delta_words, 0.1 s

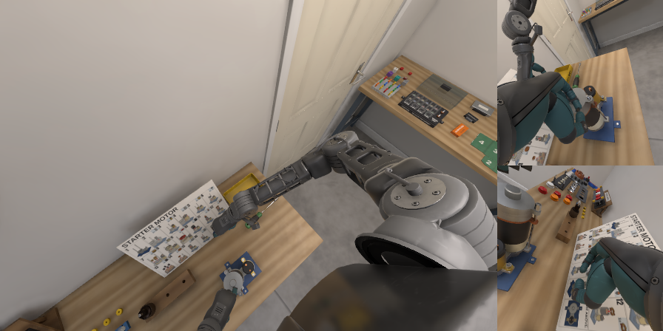R -96 854 103, 0 100 0, -88 0 -48, 5, tips 17 32 107, 18 62 108, 6 43 74, -10 40 66. L -63 813 -140, 6 100 -2, -38 0 -93, 1, tips 18 -35 106, 19 -55 108, 6 -46 62, -10 -43 56. Base. Camera 1026, 0 90 43, 100 0 0

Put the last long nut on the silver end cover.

R right 0 open 1t500499500i500501500m500500500r500500500 L right 21 up 7 away 15 cw 9 close 1t500495497i501507496m500500500r500500500 B500500500
